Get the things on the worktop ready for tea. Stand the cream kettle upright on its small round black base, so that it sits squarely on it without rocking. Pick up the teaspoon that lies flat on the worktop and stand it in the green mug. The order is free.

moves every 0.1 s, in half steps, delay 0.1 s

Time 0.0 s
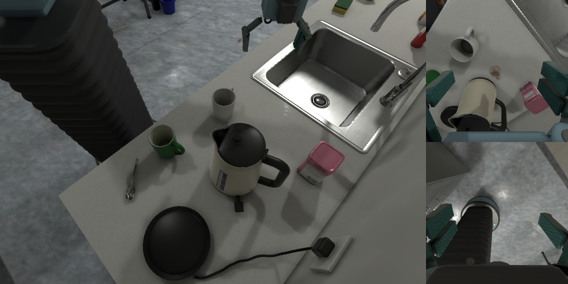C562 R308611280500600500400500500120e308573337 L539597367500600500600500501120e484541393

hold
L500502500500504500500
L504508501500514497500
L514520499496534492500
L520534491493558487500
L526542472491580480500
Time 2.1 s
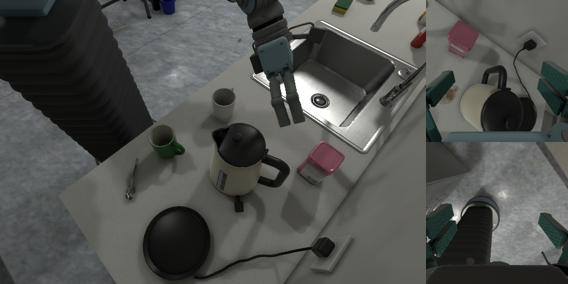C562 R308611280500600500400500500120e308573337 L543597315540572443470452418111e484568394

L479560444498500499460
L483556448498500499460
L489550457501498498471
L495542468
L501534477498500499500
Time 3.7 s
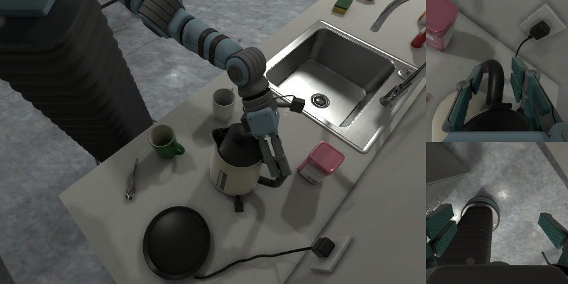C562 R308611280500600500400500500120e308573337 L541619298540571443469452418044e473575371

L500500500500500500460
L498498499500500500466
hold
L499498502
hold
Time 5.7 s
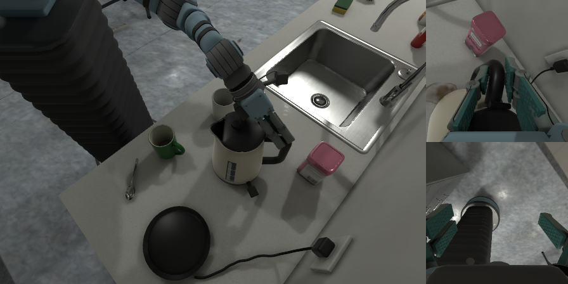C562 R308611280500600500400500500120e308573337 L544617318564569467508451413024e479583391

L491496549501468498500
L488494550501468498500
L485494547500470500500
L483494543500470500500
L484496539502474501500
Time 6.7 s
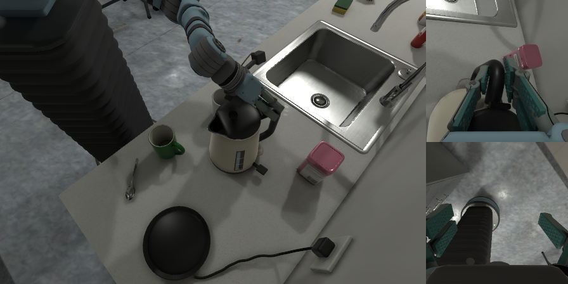C562 R308611280500600500400500500120e308573337 L541619337570572497546452425024e480581395

hold
hold
hold
L499498502500500500500
hold
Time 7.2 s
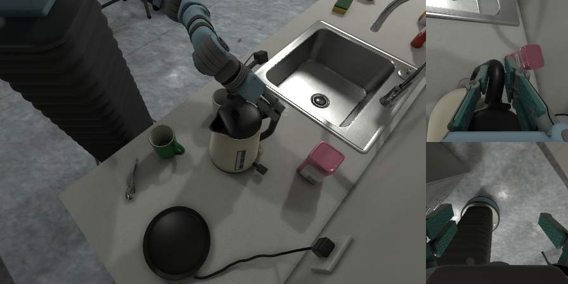C562 R308611280500600500400500500120e308573337 L541619337569572497546452425024e480581395

hold
hold
L502500501500500500528
hold
hold
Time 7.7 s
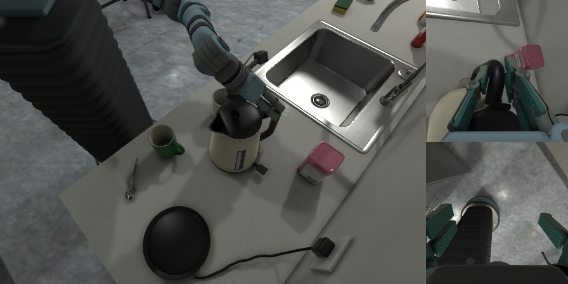C562 R308611280500600500400500499120e308573337 L541619337569572497547453425035e480581395

hold
L494488501
L487460503498502499500
L495436506498502493500
L524428512499504476500
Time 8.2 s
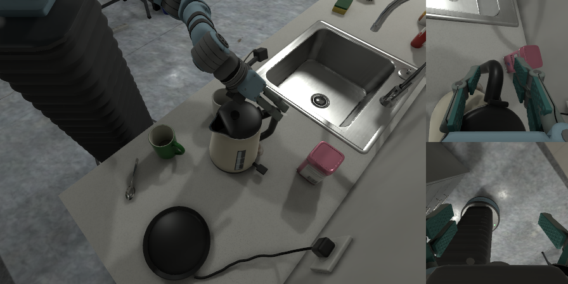C562 R308611280500600500400500500120e308573337 L540614337570571496545451425052e483576398

L553436515500506459500
L571458514502512447500
L578478515504518441500
L574492517505526440500
L559506522508532442500
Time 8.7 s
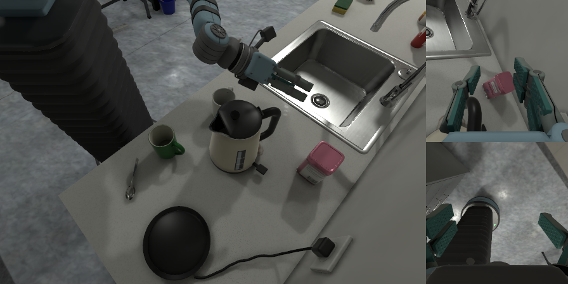C562 R308611280500600500400500500120e308573337 L556602341593536488513440421052e486568405

L542520531512536448500
L526532541515542453500
L511544550520546460500
L495550553525550466500
L481552549527550473500
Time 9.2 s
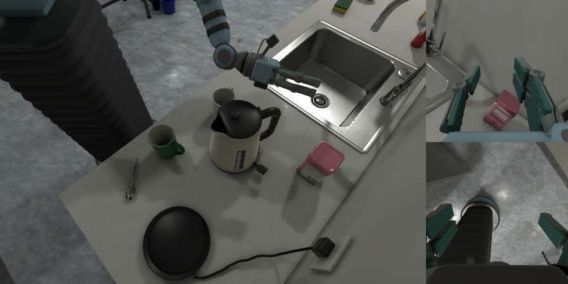C562 R308611280500600500400500500120e308573337 L564609351589499454459456420052e484573416

L462554537529552480500
L448556520531554484500
L436556499531554484500
L430554479530552486500
L430546466527548486500
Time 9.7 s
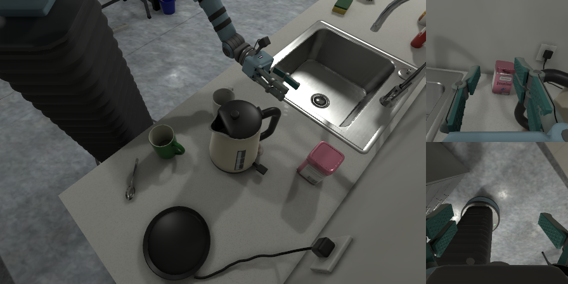C562 R308611280500600500400500500120e308573337 L553623357561502421422484440052e481580424

L442534463522540489500
L461518468513526493500
L481506482507514495500
hold
hold
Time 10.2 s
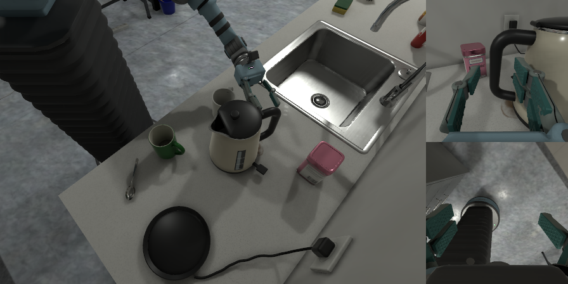C562 R308611280500600500400500500120e308573337 L541631350536512408407500464052e479585422

hold
L498498499
hold
L504500485500498500500
L512500469500494500500
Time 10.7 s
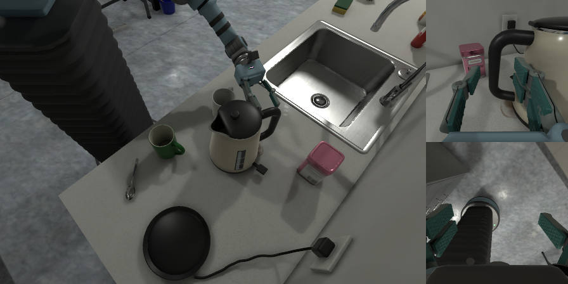C562 R308611280500600500400500500120e308573337 L541631349536512407407500464052e479585422

L517500460500492500500
L519498454500492500500
L519496458500492500500
L517496467502494501500
L511498480502496501500
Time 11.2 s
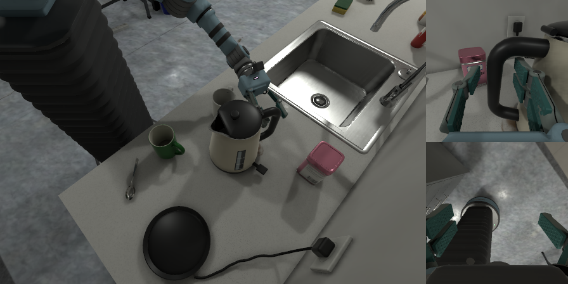C562 R308611280500600500400500500120e308573337 L545630338541512410409500458052e477590414

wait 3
L500498500
hold
L500498500
L500498500
hold
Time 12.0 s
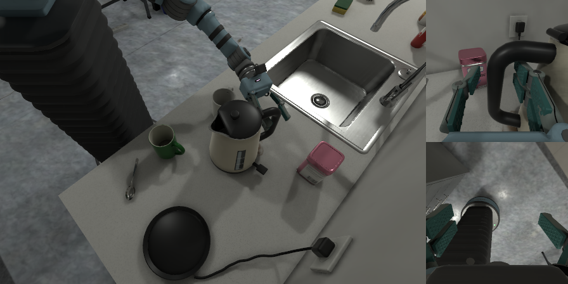C562 R308611280500600500400500500120e308573337 L547630337542513410410500457052e477590412

hold
L500498500500500500460
L500498500500500500460
L499500502500500500460
L499500502500500500463
hold
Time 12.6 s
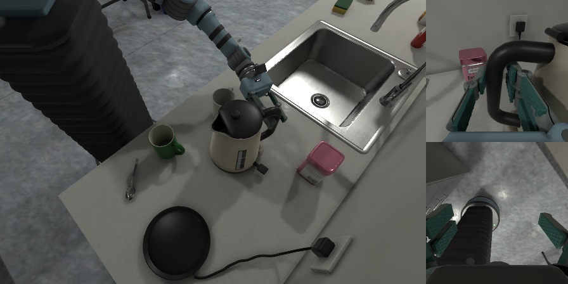C562 R308611280500600500400500500120e308573337 L547630337543513410410502457028e477590412

hold
L497492500
L498478499496500505500
L498464496
L492460494
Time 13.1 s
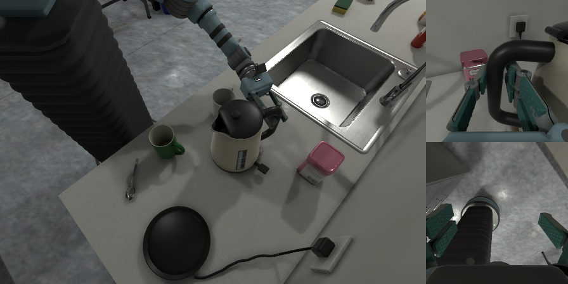C562 R309611279500600500400500500120e308573337 L547629336543513411410504457027e478589413

L486454491494500508500
L483456489
L483462486
L485466487494498508500
L488474490495498509500
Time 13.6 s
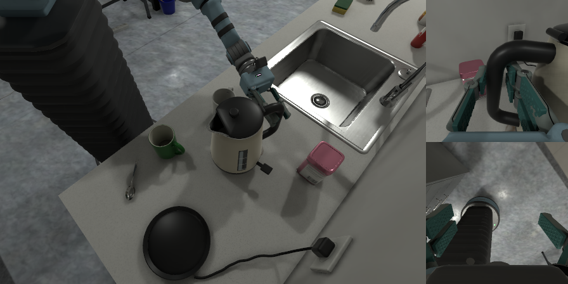C562 R309611279500600500400500500120e308573337 L546621333544512411410504456028e482579416

L491484495
hold
L495490503495500509500
L495490503493500512500
hold
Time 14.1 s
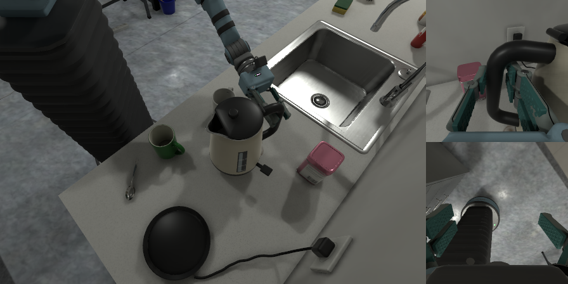C562 R309611279500600500400500500120e308573337 L545619332544513411410503456028e484575416

hold
L495492503495498509500
hold
hold
L493490502495502509500
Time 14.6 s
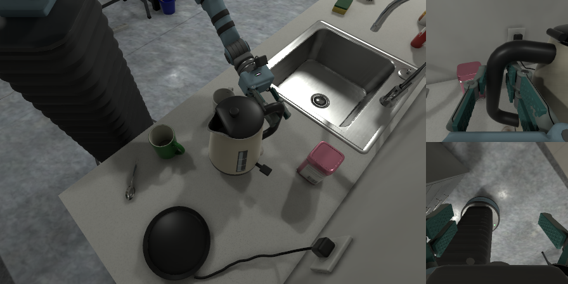C562 R309611279500600500400500500120e308573337 L545619332544513411411500455028e484575416

hold
hold
L496492502
hold
hold
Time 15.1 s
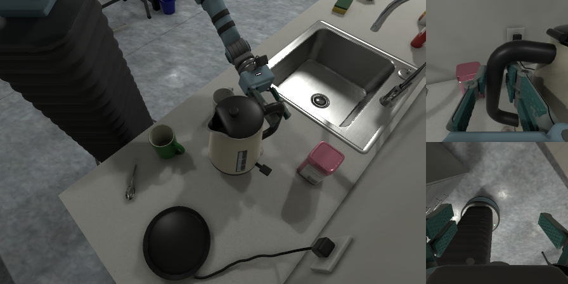C562 R309611279500600500400500500120e308573337 L545619332544513411410500456028e484575415

L482492488494498508500
L469492472494496508500
L462490461495494509500
L457490455494496511500
L454490452492496509500
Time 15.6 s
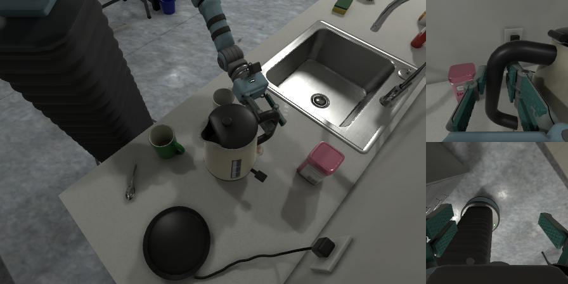C562 R309611279500600500400500500120e308573337 L540619325547513413412500452029e483576415

L455490453492494509500
L457490457494494511500
L459490459492494509500
L459490459492494509500
L462488458492494509500
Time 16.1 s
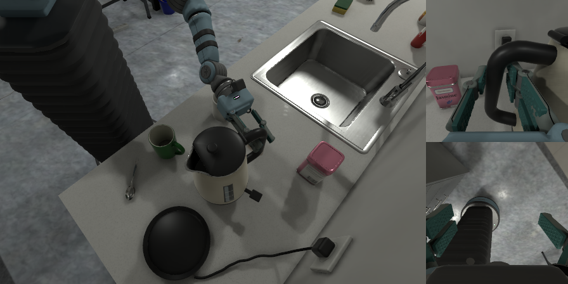C562 R309611279500600500400500500120e308573337 L530619311554513417416499446030e479587411

L463488457491492508500
L458488453491490508500
L453490446492486509500
L447492439492482509500
L438492437490478510500
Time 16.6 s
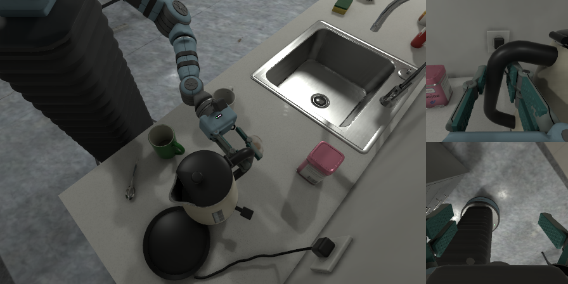C562 R309611279500600500400500500120e308573337 L522619299563513424423499436031e471599403

L431492439490476510500
L429490447490476510500
L428490459488476508500
L432492473489480507500
L439494484489484507500
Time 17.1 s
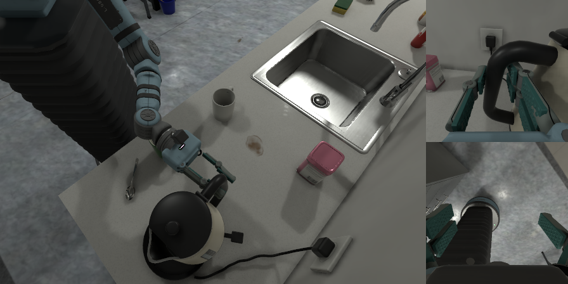C562 R308612279500600500400500500120e308573337 L506620285580514441441497419031e449611380

L449496492489488507500
L464498497489492507500
L482498500491496505500
L492494504
hold
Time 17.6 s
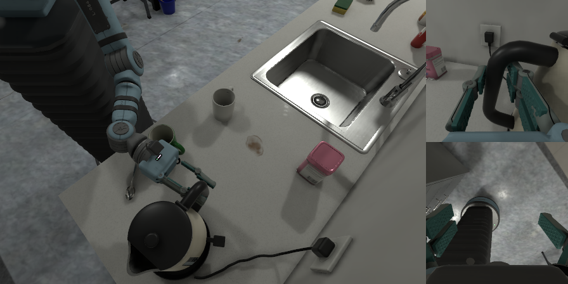C562 R308612279500600500400500500120e308573337 L496622282585514449449495414031e438613372

hold
L496490505490498502500
L495490503
L492494504488500506500
L492498504484502507500
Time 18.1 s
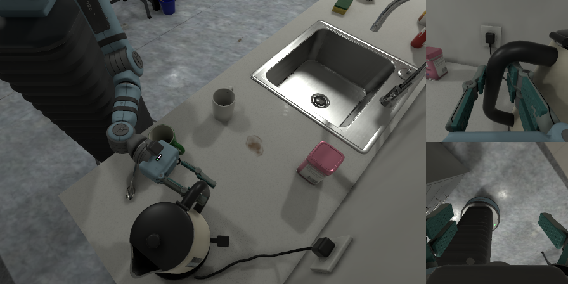C562 R309612279500600500400500500120e308573337 L496622282585513449449494414031e437613372

L492506504
L492512504491500505500
L493514505
L495514503
L496506505
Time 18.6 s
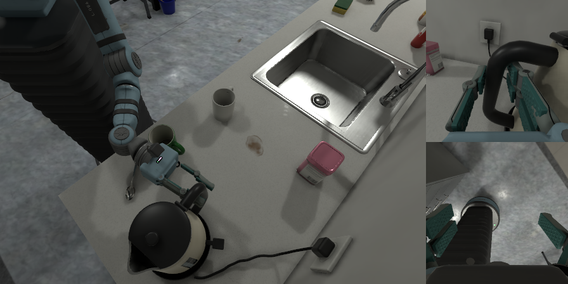C562 R309612279500600500400500500120e308573337 L496627282585512448449490415031e436613372

L496498505493500505500
hold
hold
L499494502493500505500
hold
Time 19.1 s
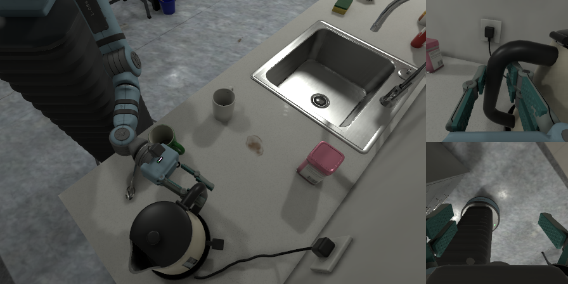C562 R308611279500600500400500500120e308573337 L496627283585513448449490414031e436613371

hold
hold
L499498502498500499521
hold
hold
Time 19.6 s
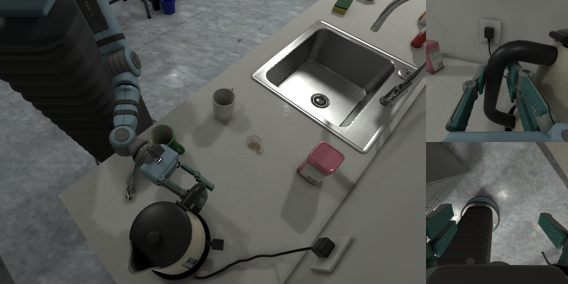C562 R308611279500600500400500500120e308573337 L496627282585512448449492414036e436613371

hold
L497502503
L479502514500500500500
L450502529
L439502540496492507500
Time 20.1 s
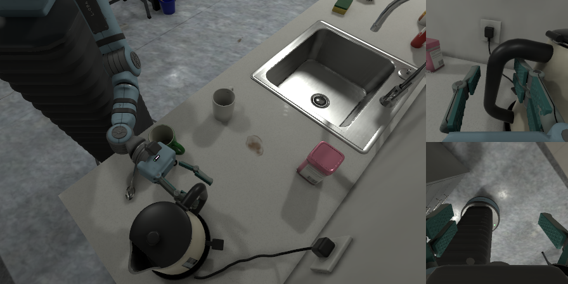C562 R308611279500600500400500500120e308573337 L492627284585512448449490415052e435614373

L442502546490484518500
L458510538483474530500
L474520528477466541500
L485526519475462544500
L485528516476460545500
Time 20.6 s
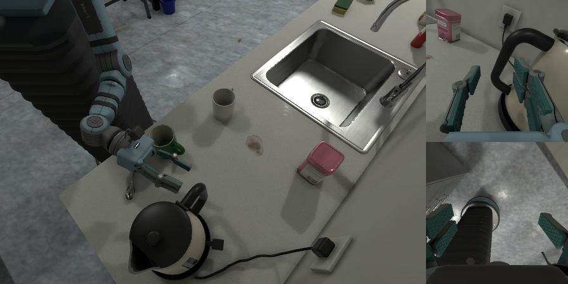C562 R308611280500600500400500500120e308573337 L481629294588527462472468410052e427618376

L482526516478460546500
L477524515478460546500
L476524514479460545500
L473522511481458546500
L472518508481458546500
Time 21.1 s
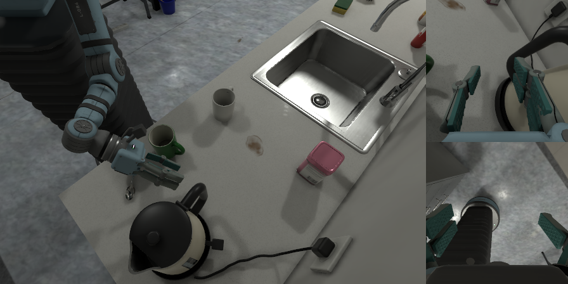C562 R308611280500600500400500500120e308573337 L475636298580557485522447418052e425613367

L472516506482458544500
L471516507482456544500
L469512506483456546500
L467510506483456546500
L464508507485454544500
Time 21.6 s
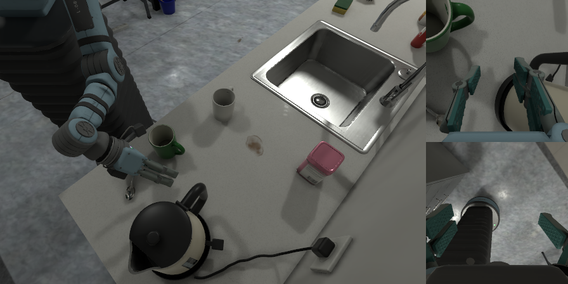C562 R308611280500600500400500500120e308573337 L466641299551586500574456449052e430604358

L459508506487454544500
L459508506489456545500
L455508505491454546500
L449508505493456543500
L447516514494466536500
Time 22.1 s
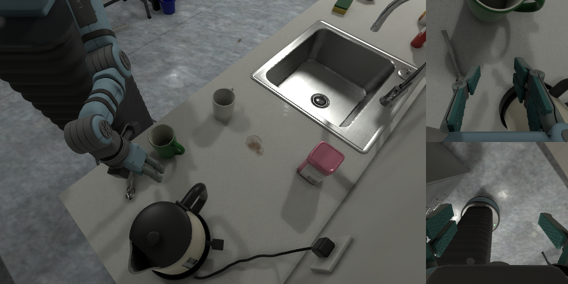C562 R308611280500600500400500500120e308573337 L455643301513599505599488490052e437599356

L446528525494476526500
L450538536496488515500
L455542543496496507500
L459542541
L465536536499500502500
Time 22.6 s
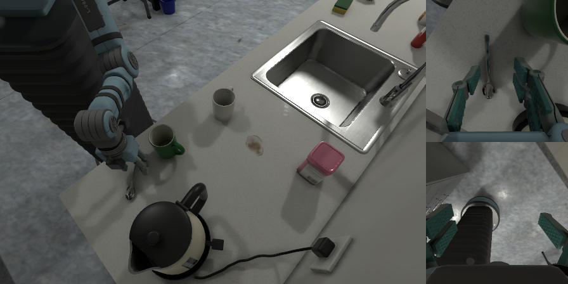C562 R308611280500600500400500500120e308573337 L442652309500600501600500502052e436610367

L477524525499500502500
hold
L499502502
hold
hold
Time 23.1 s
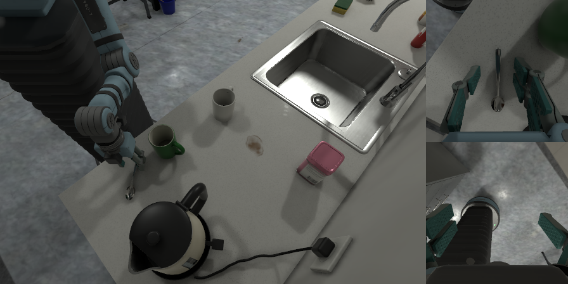C562 R308611280500600500400500500120e308573337 L439655313499600500600501502052e435613370

hold
L500500500500500500478
L500504500
L500508500503500500500
L499512502
L499510502503500500500
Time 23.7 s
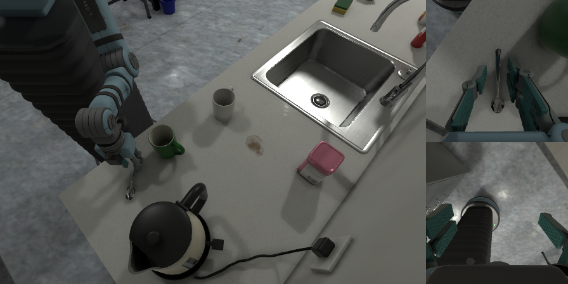C562 R308611280500600500400500500120e308573337 L439656313499600501600501502030e435613370

L500510500
L500510500501500498500
L500510500
L500508500
L502508501
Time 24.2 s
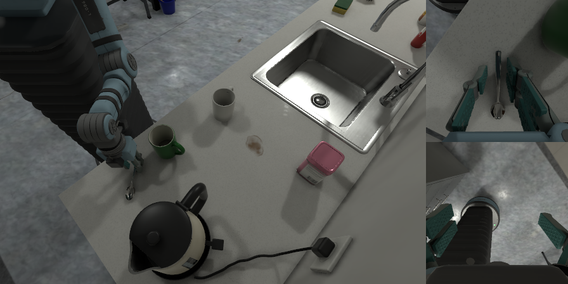C562 R308611280500600500400500500120e308573337 L439659312500600503600500502030e434613370

L500510503
L500510500
L500500500
hold
hold
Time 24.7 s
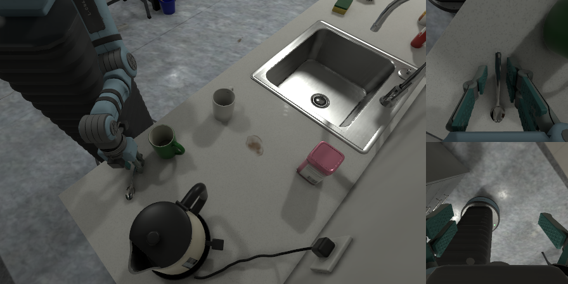C562 R308611280500600500400500500120e308573337 L439661313500600503600500502030e433613370

hold
hold
hold
L500500500500500500470
L500502500
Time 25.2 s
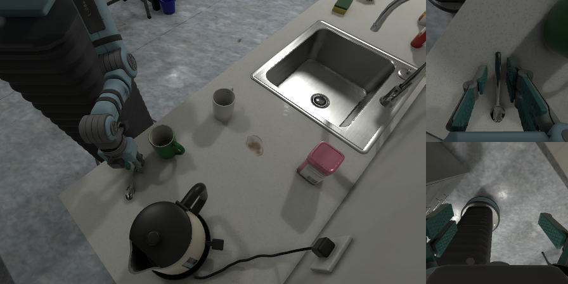C562 R308611280500600500400500500120e308573337 L439661313500600503600500502030e433613370

L500506500
hold
hold
hold
L509480495498506493500
